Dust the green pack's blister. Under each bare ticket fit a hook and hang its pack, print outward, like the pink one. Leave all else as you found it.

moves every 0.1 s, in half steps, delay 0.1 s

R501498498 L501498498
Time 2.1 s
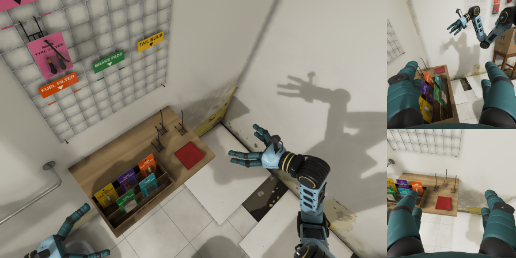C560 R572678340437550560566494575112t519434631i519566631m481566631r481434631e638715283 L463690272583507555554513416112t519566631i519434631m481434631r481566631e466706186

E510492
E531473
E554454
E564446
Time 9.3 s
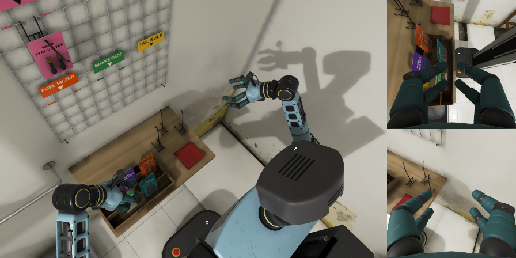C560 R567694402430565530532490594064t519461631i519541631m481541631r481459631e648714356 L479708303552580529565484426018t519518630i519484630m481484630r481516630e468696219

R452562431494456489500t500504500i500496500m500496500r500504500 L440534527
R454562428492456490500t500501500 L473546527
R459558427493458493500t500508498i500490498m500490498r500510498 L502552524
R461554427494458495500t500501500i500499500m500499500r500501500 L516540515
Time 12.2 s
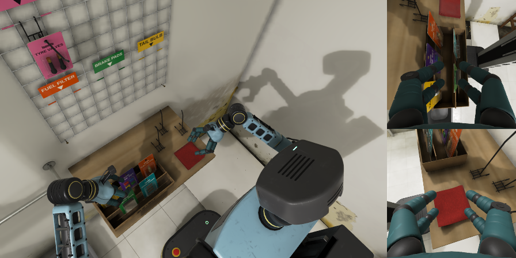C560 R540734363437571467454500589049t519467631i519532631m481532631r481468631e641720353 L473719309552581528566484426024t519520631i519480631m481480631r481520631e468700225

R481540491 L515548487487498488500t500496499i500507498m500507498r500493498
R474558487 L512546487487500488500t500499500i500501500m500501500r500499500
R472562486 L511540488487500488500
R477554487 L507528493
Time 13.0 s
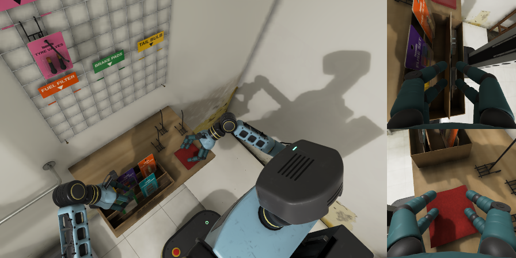C560 R534748360437571467454500589049t519467631i519532631m481533631r481468631e638724350 L476730306560578520564469430014t519515631i519485631m481485631r481515631e470703225

Rt500505500i500495500m500495500r500505500 Lt500495500i500505500m500505500r500495500
hold
Lt500495500i500505500m500505500r500495500
Rt500504500i500495500m500495500r500505500 Lt500495500i500505500m500505500r500495500
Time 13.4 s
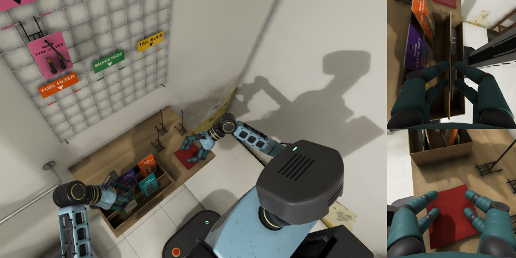C560 R534748360437571467454500589043t519470631i519530631m481530631r481470631e638724350 L476731306560578520564469430007t519511631i519488631m481488631r481512631e470703225

Rt500504500 Lt500495500i500505500m500505500r500495500
Rt500504500i500496500m500496500r500504500 Lt500495500i500505500m500505500r500495500
Rt500504500i500496500m500496500r500504500 Lt500498499i500504498m500504498r500496498
Rt500504500i500496500m500496500r500504500 Lt500492495i500513493m500513493r500488493
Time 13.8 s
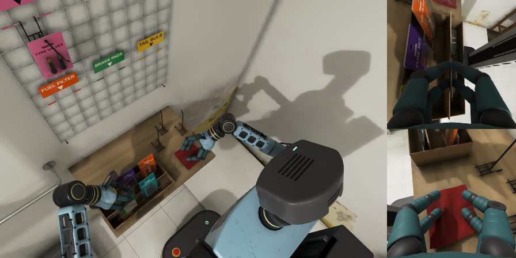C560 R534748360437571467454500589034t519475631i519525631m481526631r481474631e638724350 L476731306560578520564469430000t519507631i519492632m481492632r481507631e470703225

Rt500504500i500496500m500496500r500504500 Lt500487492i500521488m500521488r500480488
Rt500504500i500496500m500496500r500504500 Lt500486492i500522487m500522487r500479487
Rt500504500i500496500m500496500r500504500
Rt500504500i500496500m500496500r500504500 Lr500480488
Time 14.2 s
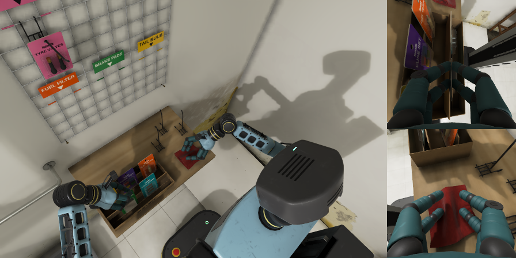C560 R534748360437571467454500589025t519480631i519521631m481522631r481478631e638724350 L476731306560578520564469430000t519506630i519494630m481494630r481506630e470703225

Rt500504500i500496500m500501500r500499500
Rt500504500i500496500
Rt500504500i500496500
Rt500504500i500502500
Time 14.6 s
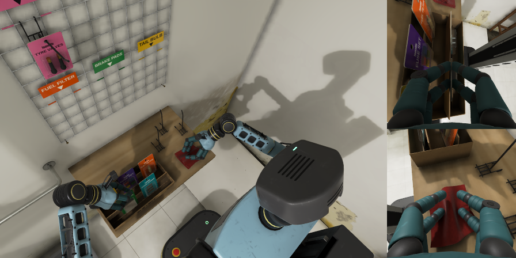C560 R534748360437571467454500589015t519485631i519516631m481521631r481479631e638724350 L476731306560578520564469430000t519505630i519494630m481494630r481506630e470703225

Rt500504500
Rt500504500
Rt500504500
Rt500504500
